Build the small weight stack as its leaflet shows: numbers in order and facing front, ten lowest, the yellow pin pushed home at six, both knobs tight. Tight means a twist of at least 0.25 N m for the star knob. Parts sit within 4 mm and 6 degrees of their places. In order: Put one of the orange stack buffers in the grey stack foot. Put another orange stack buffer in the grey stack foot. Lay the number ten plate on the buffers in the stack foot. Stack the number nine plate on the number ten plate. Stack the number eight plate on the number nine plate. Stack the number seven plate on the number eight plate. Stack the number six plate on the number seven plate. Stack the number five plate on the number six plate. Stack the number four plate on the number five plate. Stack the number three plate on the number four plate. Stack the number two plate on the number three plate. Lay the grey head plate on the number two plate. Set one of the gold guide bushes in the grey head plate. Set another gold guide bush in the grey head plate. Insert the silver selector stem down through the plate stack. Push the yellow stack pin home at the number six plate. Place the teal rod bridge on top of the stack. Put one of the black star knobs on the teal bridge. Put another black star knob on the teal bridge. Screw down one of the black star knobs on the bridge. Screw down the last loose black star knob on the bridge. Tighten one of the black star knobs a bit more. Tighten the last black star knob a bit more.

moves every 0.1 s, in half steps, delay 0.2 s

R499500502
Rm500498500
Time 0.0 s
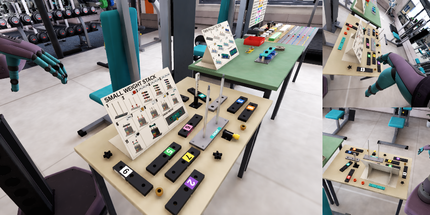C534 R414552364500600500590500544096t515488623i521606624m504606625r487607622l472604602e340441389

Ri498500500m500481499r500489501l500498501
Ri496500500m500456485r500458494l502476507
Ri495500500m502444462r502436467l506446496
Rm502458456r503448447l507438468
Ri498500500m502481468r502475456l504461454
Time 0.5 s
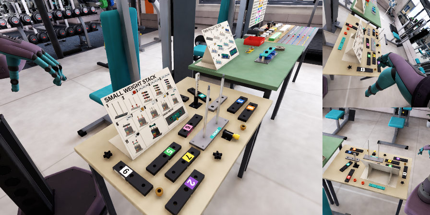C534 R414552364500600500590500544081t515488623i518606624m504562610r488564615l474578609e340441389

Rl502488462
Rm500499493
Rt500501500i499499500m500500495r500501495l501501494
R502502507t500511501i499489501l500500498
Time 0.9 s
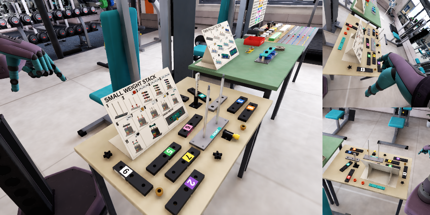C534 R414552364500600500590500544072t515488623i516605624m506543578r490539571l479539562e340441389

R507508519502502501500t500514501e514498510
R517518542504506501500t500515501i500485501e521498512
R529530566506510502500t500513500i500487500
R540544593507514504500t500506501i501493501r500500499
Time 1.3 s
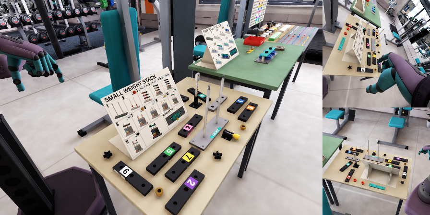C534 R415553366500600501591500542052t515501624i515593625m506544574r490540567l478539560e341441390

R549554614509516505500t501521499i502481499m500500498r500500497l501500498
R554560626509518505500t500507500i500494500m501500500r500500499l501500500
R556564632510518503500t501520497i501480497m500500498r500500498l500500498
R556564632510520503500t499493500i499507500m500500501r500500501l500500501
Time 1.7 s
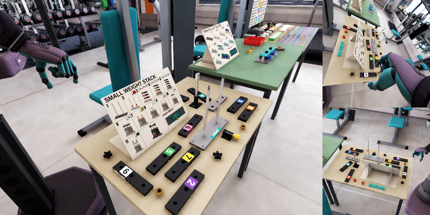C534 R423561384497600506594500534026t516518624i516575625m506544573r490540565l479539559e347442390

R556564630510520503500r500500501
R556562630510520501500
R554562632512520501500t500495500
R556552632512520501500e569634382
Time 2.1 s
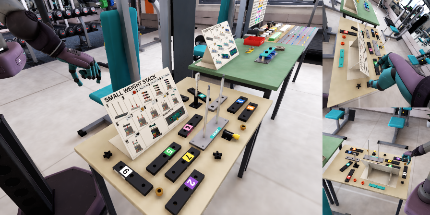C534 R433573406497599512597501523035t515513624i515581625m506544574r490540566l479539559e358450381

R558540631512520501500e584634418
R561526636511520499500e598618461
R562518640511520499500e605602497
R561508642511520499500e609584527
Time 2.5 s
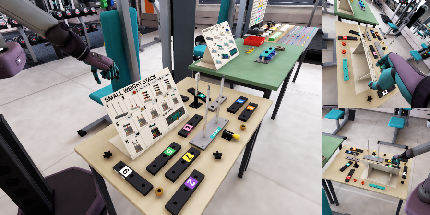C534 R442581429497598519599501512036t515511624i515582625m506544574r490540566l479539559e371472366

R561502644511520499500e608570552
R559500644511518499500e604562567
R559500644511518499500e598558580
R559500642513520499500e591556590
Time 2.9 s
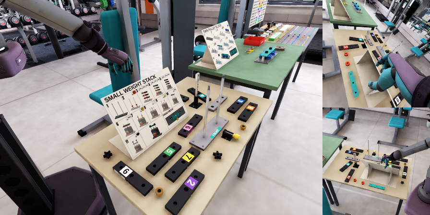C534 R454582453499597526600500501036t515511624i515582625m506544574r490540566l479539559e390484373

R557502641513520498500e584556599
R553516629511520497500e576562599
R546538615511518497500e567572594
R536570591511520497500e556588580
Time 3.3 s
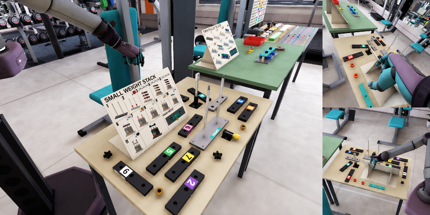C534 R464583477503595532599500489036t515511624i515582625m506544574r490540566l479539559e404494388

R526602568511520497500e545604567
R519626549511520497500e537622560
R514644537512520495500
R512652532512520495500e515638550
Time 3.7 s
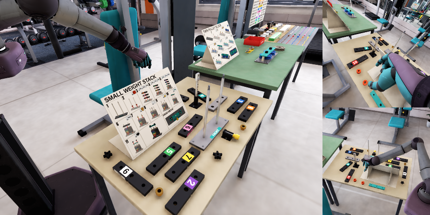C534 R470598492508592538598501478036t515511624i515582625m506544574r490540566l479539559e413510401

R510654530512518495500e506640554
R507652527510518495500e496636557
R507648521510518495500e487626554
R504634507508516494500e481614546
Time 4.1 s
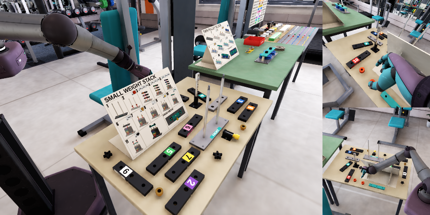C534 R473623498514589543595501468037t515511624i515582625m506544574r490540566l479539559e415533410

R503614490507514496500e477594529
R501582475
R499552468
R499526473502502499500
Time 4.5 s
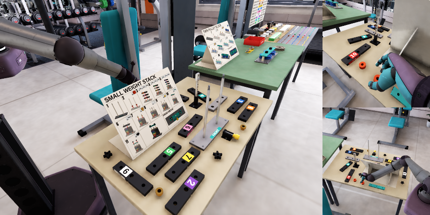C534 R474643498520587545592500460037t515511624i515582625m506544574r490540566l479539559e412549416

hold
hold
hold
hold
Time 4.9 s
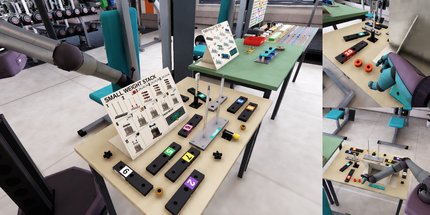C534 R474647495520586546591500459037t515511624i515582625m506544574r490540566l479539559e411551414

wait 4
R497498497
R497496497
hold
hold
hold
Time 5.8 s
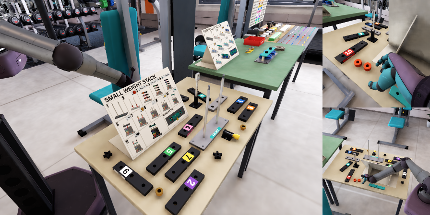C534 R474647494520586546591500459037t515511624i515582625m506544574r490540566l479539559e411551414

R507490506500504500500
R516480515500508500500
R535462529500516500500
R552452544500524500500
R569454557498532499500e503498599
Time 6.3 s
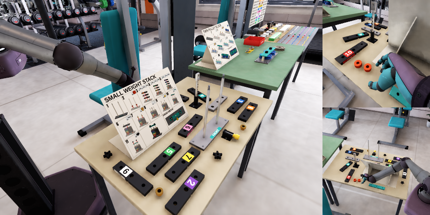C534 R476645496522586545590500456037t515511624i515582625m506544574r490540566l479539559e411550417

R576470563498538499500
R560500551500536500500
R538524527500532500500
R504538495500524500500
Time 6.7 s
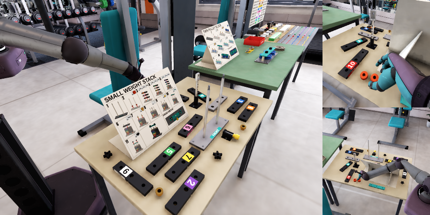C534 R488639505529587540580500441037t515511624i515582625m506544574r490540566l479539559e411551435

R479540471501516498500
R469530462
R471520465
R479508477
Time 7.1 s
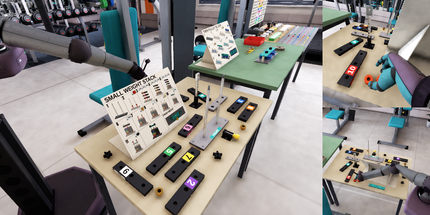C534 R489645505535587536572500430037t515511624i515582625m506544574r490540566l479539559e409555439

hold
hold
hold
hold
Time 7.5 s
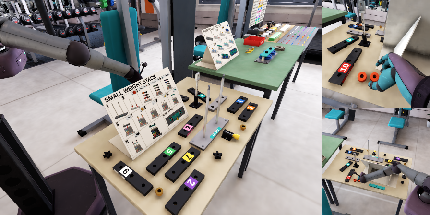C534 R486647501535586536571500430037t515511624i515582625m506544574r490540566l479539559e409555436

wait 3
Re503490511
Re506480516
R498500499t500502500i500499500e507478521
R497508497t500507500i500495500e502490515
R497516497t500505500
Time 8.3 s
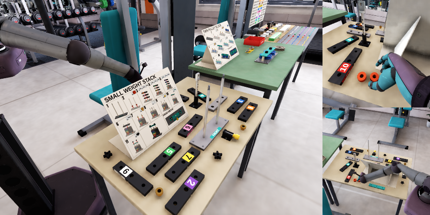C534 R486647501535586536571500430036t515511624i515582625m506544574r490540566l479539559e410553438

R497528495499500502500t500507500i500494500m500500499
R497538495t500500499i500499500m500500501
R497540495t500499500
R497536497t500498500m500500501e484520527
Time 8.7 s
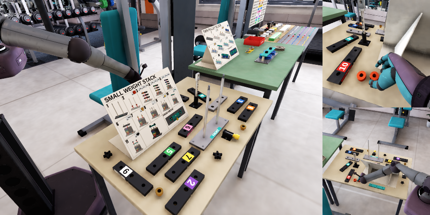C534 R486650501535587536572500430027t515518624i515576625m506544574r490540566l479539559e409554440

R496524499e490510526
R499514498e494504521
hold
hold
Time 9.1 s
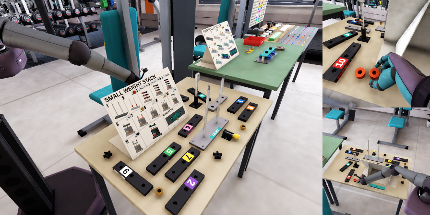C534 R485656501534587536572500430029t515516624i515577625m506544575r490540566l479539559e407556444

R499500498
Rt500501500i500499500
Rt500512500i500488500
hold
Rt500511500i500489500
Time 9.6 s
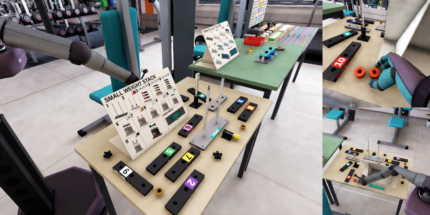C534 R486657501534587536572500430028t515517624i515577625m506544575r490540566l479539559e407557444

Rt500501499i500497499m500500499
Rt500507498i501491497m500500497r500501498l500500498
Rt501514496i502485495r500500497l501500497
R498496499t501517496i502485496m500500497
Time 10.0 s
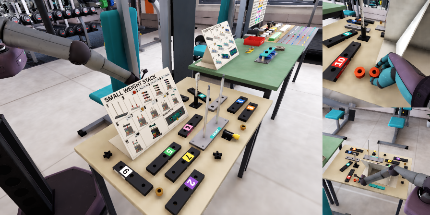C534 R486657501534587536572500430018t515524625i515569626m506544574r490540566l479539559e407557444

R498492499t501518496i502485496m500500497r500500497l501501497
R498486499m500500497r500500497
R499478498t502517496m500500497l500500498
R499468498m500500497r500500497l500500498
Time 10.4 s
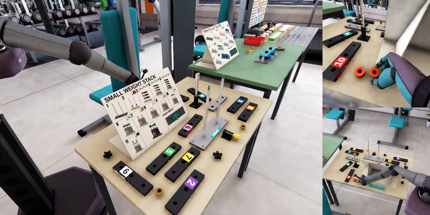C534 R485656501534587536572500430016t515525624i515567625m506544570r490540562l479540556e407556444

R499460498
R498460499m500500497r500501497l500501498
R499468498
R501478498m500500497r500501498l500501498
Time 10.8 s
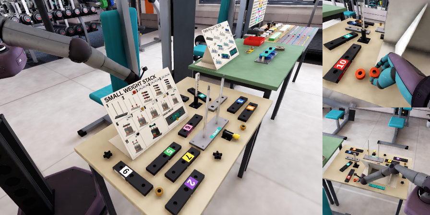C534 R485651501534587536572500430016t515525624i515568625m506544567r490540559l479540553e410552441

hold
hold
Rt501517496i503484496m500501499r500501499l500501499
hold
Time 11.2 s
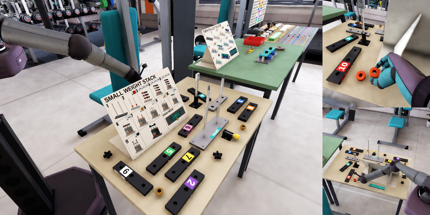C534 R486648501534587536572500430016t515525624i515568625m506544564r490541557l478541551e411550440

hold
R490490493500494500500r499501499
R477480485500488500500
R458460473500474500500
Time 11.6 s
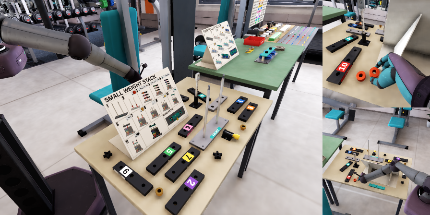C534 R486648501534587536572500430016t515525624i516568625m506545563r490542556l478542551e411549440

R439444460500462500500
R421426448500448500500
R405416440499440502500e513398360
R396410435499436502500e497394356
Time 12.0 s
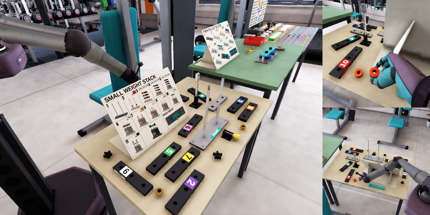C534 R478641496529587540582500442016t515525624i516568625m506545563r490543556l478542551e415538425

R392408434499434502500e484394358
R393406436499432502500e470390371
R393406436499432502500e457390375
R393406438499432502500
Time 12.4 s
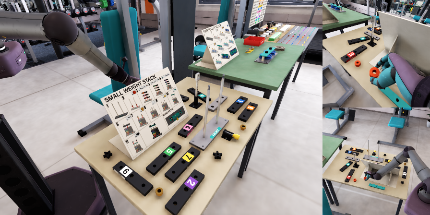C534 R461626486512587547597500475016t515525624i516568625m506545563r490543556l478542551e414520401

R393406438499432502500
R395406439499432502500
R395406439499432502500
R395406439499432502500
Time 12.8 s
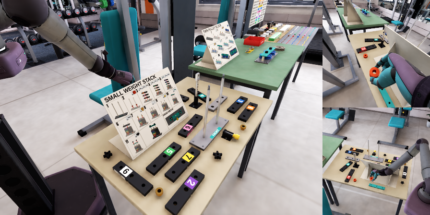C534 R443610476493588548599500514016t515525624i516568625m506545563r490543556l478542551e404501383

R394404441499432502500
R394404441500432500500
R394406443500432500500
R403414447500436500500
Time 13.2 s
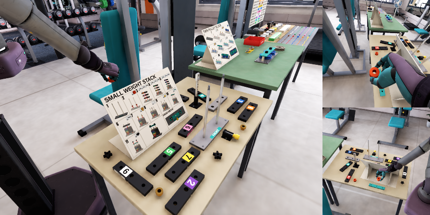C534 R425595465476588541587501550016t515525624i516568625m506545563r490543556l478542551e388487369

R414424453499444502500
R435442465499456502500
R455458477499470502500
R475476487
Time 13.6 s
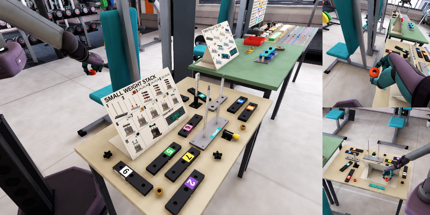C534 R408581456464588529564501577016t515525624i516568625m506545563r490543556l478542551e373479362

R489488495500492500500
R496496499
R498498501502498501500
hold
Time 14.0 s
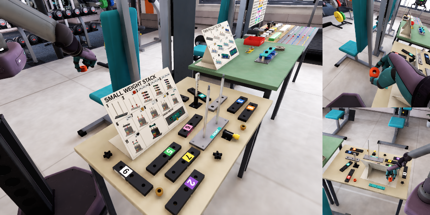C534 R404577454461588525556501583016t515525624i516568625m506545563r490543556l478542551e370477361

hold
hold
R500500500
hold
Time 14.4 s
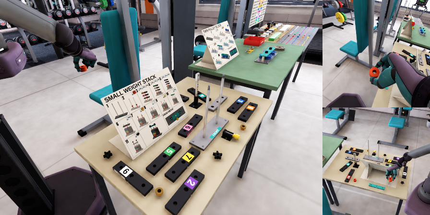C534 R404577454460588526556501583016t515525624i516568625m506545563r490543556l478542551e370478361

B497496502
B493490506
R497498497 B488483512
B483475516
B478468520
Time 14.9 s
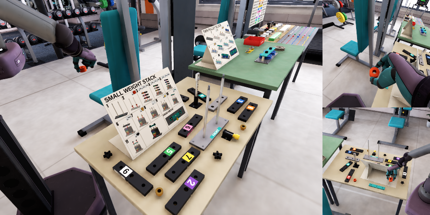C534 R403577452460588525555501584016t515525624i516568625m506545563r490543556l478542551e371478359

B474462524
B471457528
B468452531
B465448534
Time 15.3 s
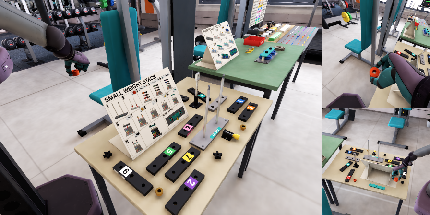C534 R397577438458588522548501588016t515525624i516568625m506545563r490543556l478542551e372478342

B463445536
B462442537
B461441537
B460440538
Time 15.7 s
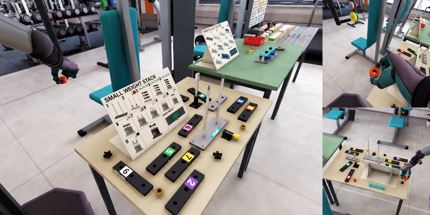C534 R392577419456588518539501592016t515525624i516568625m506545563r490543556l478542551e376478321

B461441538
B462442537
B463445535
B465448534
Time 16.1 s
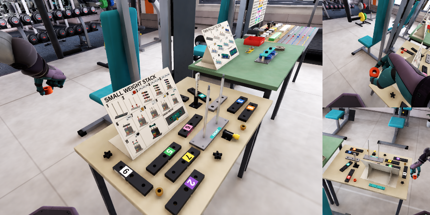C534 R388577397454588513528501596016t515525624i516568625m506545563r490543556l478542551e384478298

B468453531
B472458528
B475463524
B479469520
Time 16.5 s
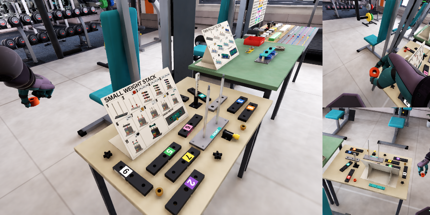C534 R386577379453588508519501598016t515525624i516568625m506545563r490543556l478542551e391478280

B483476515
B488483511
B493490507
hold
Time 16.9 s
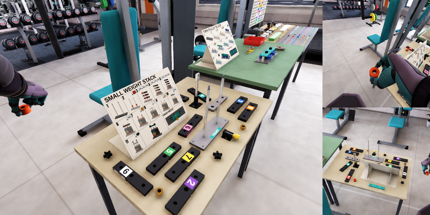C534 R386577369453588506515501599016t515525624i516568625m506545563r490543556l478542551e396478271

B500497501
B500493503
B500487507
B500482509
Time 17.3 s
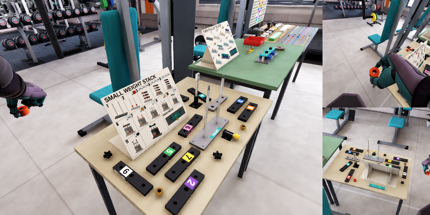C534 R387577369453588505514501599016t515525624i516568625m506545563r490543556l478542551e398478270

B500478511
B500473513
B500469516
B500465518
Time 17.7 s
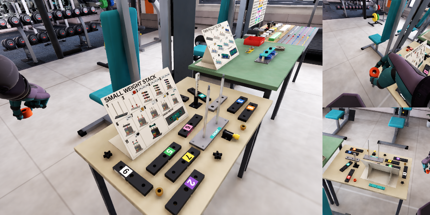C534 R391577365453588504511501599016t515525624i516568625m506545563r490543556l478542551e403478268

B501461520
B501457521
B501453523
B500450526
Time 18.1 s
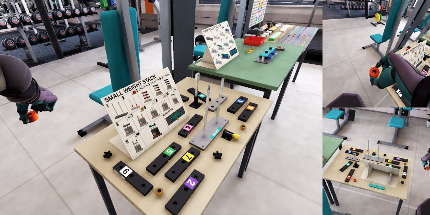C534 R401577359453588501505501600016t515525624i516568625m506545563r490543556l478542551e421478262

B501446528
B501443529
B501440530
B501438531
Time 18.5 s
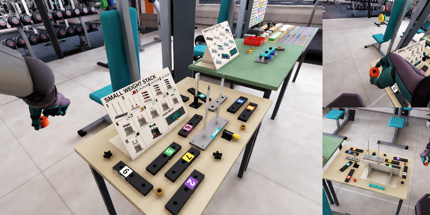C534 R414577351453588497497501600016t515525624i516568625m506545563r490543556l478542551e441478256

B502435533
B502433534
B502431535
B502429536
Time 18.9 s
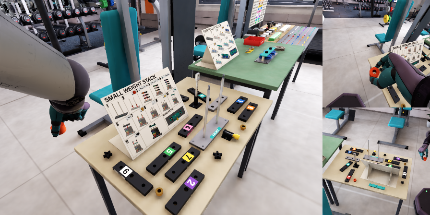C534 R431577344453588493487501599016t515525624i516568625m506545563r490543556l478542551e467478252

B502428537
B502427537
B502426537
B502426537
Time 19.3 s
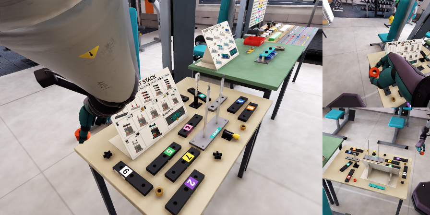C534 R450577337454588488476501597016t515525624i516568625m506545563r490543556l478542551e496478250

B502426538
Rt502516495 B502426538
B502426537
B502427537
